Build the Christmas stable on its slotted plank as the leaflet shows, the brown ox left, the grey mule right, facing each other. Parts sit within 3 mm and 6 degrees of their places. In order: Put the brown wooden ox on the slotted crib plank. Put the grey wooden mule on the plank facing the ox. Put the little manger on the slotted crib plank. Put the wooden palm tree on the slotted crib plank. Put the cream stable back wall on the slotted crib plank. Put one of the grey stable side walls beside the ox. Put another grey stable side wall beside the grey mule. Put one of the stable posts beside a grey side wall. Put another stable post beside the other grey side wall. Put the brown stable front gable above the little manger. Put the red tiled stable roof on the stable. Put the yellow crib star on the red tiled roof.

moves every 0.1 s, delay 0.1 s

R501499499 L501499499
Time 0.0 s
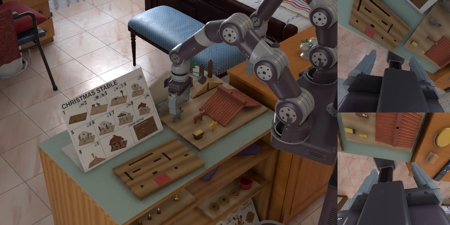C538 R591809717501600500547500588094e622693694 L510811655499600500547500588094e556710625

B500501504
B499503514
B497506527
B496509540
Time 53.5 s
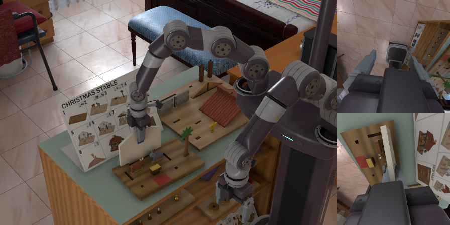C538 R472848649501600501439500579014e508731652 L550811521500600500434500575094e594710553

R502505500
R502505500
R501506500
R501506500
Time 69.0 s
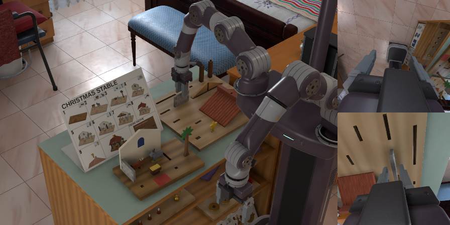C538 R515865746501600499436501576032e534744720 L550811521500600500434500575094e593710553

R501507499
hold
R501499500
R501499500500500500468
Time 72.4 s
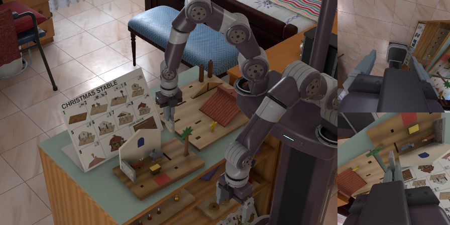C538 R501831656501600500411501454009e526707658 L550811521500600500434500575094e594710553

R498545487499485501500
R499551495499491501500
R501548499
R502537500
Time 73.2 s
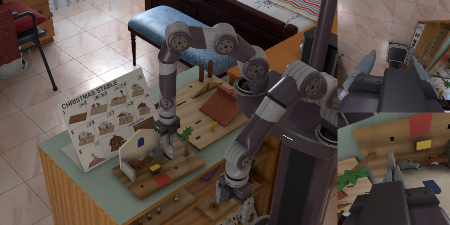C538 R500859651501600500420501440009e509732652 L550811521500600500434500575094e594710553

hold
R501502502
R500505503
R500506504
R500505504
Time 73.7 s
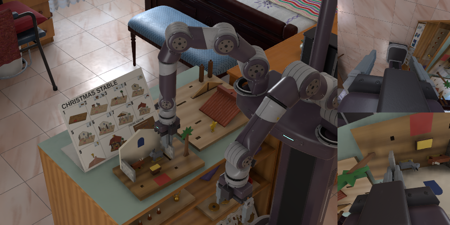C538 R499860652501600500420501440009e509733653 L550811521500600500434500575094e594710553

R500505502
R501505501
R502506500
R502507500
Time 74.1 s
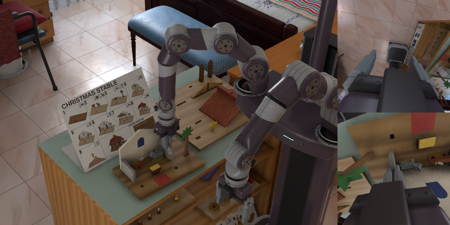C538 R499863653501600500420500440009e509736654 L550811521500600500434500575094e594710553

R502506500
R502505500
hold
hold
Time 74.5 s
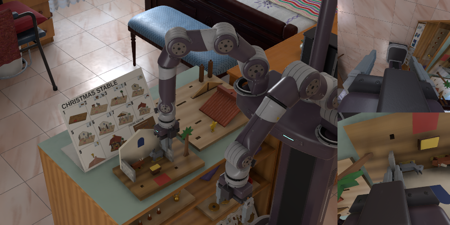C538 R499866653500600500420500440009e509739654 L550811521500600500434500575094e594710553

hold
R501502500500499500510
hold
hold
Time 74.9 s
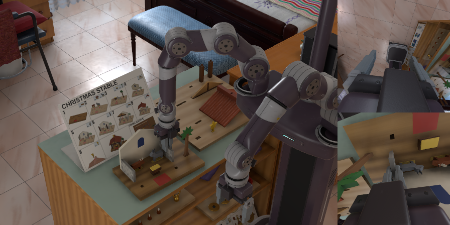C538 R499866653500600500420500439019e509739654 L550811521500600500434500575094e594710553

hold
R502497500
R502492500
R502484500
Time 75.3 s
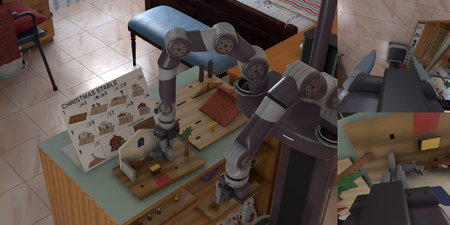C538 R499866653500600500421500439019e509739654 L550811521500600500434500575094e594710553

R502472501
R504463505500501499500e506466504 Le499502499
R508459514500504500500e512463512
R513461525500507500500e516464520 Le499501499
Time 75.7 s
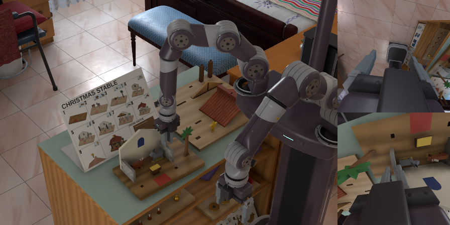C538 R499856654500600500420500439019e511729655 L550811521500600500434500575094e594710553

R519472537501512500500
R523485546501516500521
R525494550501517500500e520495537 Le500500500
R525498551502517500500e527500536 Le500500499
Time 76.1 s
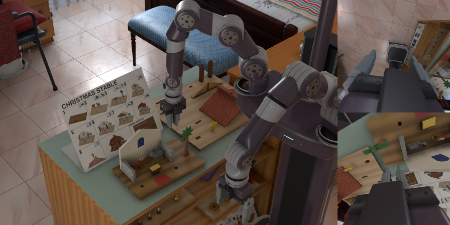C538 R506844668499600500412499453028e518717666 L550811521500600500434500575094e594710553

R525500551502518500500e529503534 Le499500500
R524499552502518500500
R524499552502518500500
R523499553503518499500
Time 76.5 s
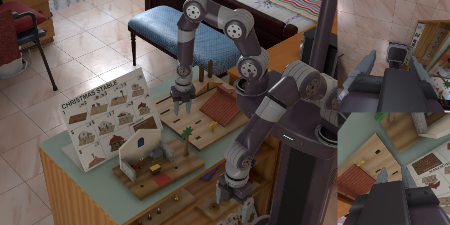C538 R516844688499600502403499476040e528718682 L550811521500600500434500575094e594710553

R521499554503517499500
R520498554503517500500
R520498554502518500500
R518499555502518499500
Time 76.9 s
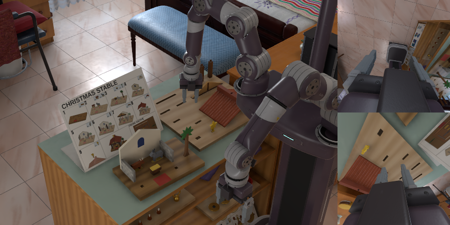C538 R525845710500600504400499501040e537719696 L550811521500600500434500575094e593710553

R517499555502518499500
R516499556503518499500
R515499555503517499500
R514499555502517499500
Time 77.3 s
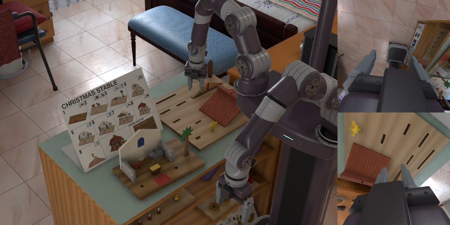C538 R532845732502600506404500527040e544721709 L550811521500600500434500575094e593710553

R513499555502518499500
R511500556502518499500
R511500556503518499500
R510500556503518499500
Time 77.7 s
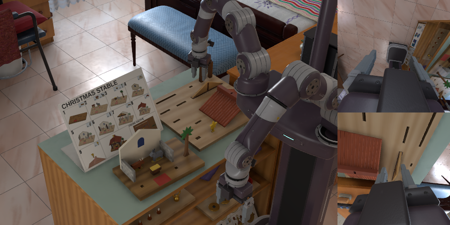C538 R536845755505600507413501550040e549728719 L550811521500600500434500575094e593710553

R510500555502517499500
R510501554502517499500
R509502551502514499500
R508504546502511500500
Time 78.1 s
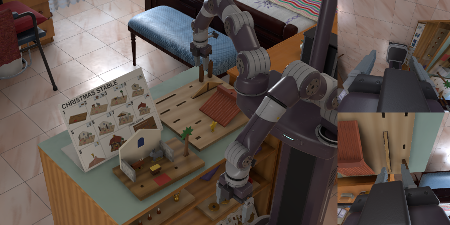C538 R540846778508599507428501570040e553739728 L550811521500600500434500575094e593710553

R506507533502506500500
R505508520
R502505509
R501501503
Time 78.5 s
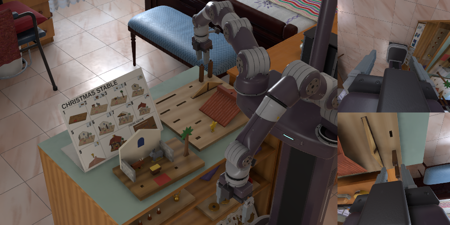C538 R543848792509599507436501577040e555752733 L550811522500600500434500575094e594710553

hold
hold
R499506499500501500500
R498513499
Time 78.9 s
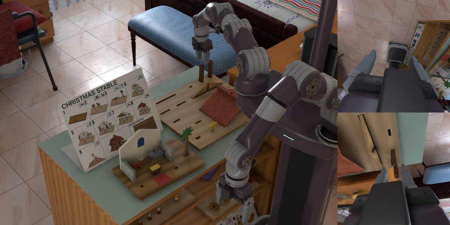C538 R543849793509599508436500576040e555753733 L550811521500600500434500575094e594710553

R498520499
R499522499
R500518499
R501511500
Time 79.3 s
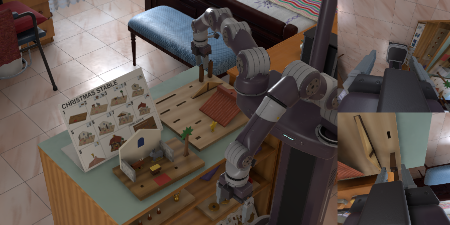C538 R542857793510599507436501577040e554760734 L550811522500600500434500575094e593710553

R501505500
hold
hold
R501499499500500500460
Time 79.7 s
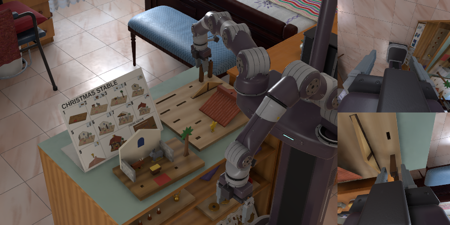C538 R542860793509599508436500577040e554764734 L550811521500600500434500575094e594710553

hold
hold
hold
hold
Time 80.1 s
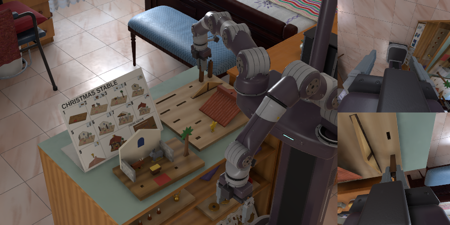C538 R542860793510599507436500577017e554764734 L550811522500600500434500575094e593710553

hold
R500492499
R500485499
R501476499
R501469496
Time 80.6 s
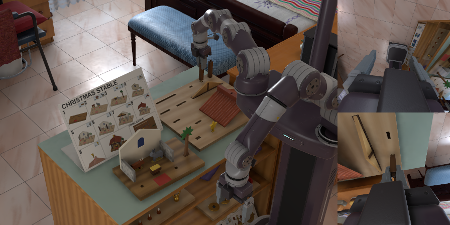C538 R542856793510599508436500577017e554761734 L550811522500600500434500575094e593710553

R499460488
R496455478
R492461464
R490472453
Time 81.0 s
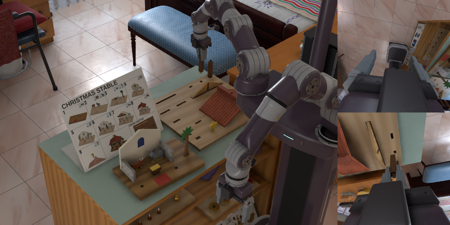C538 R540840787509599509436499577017e554744730 L550811522500600499434500575094e594710553

R488483446498501500500
R488490444
R488494444
R488494443
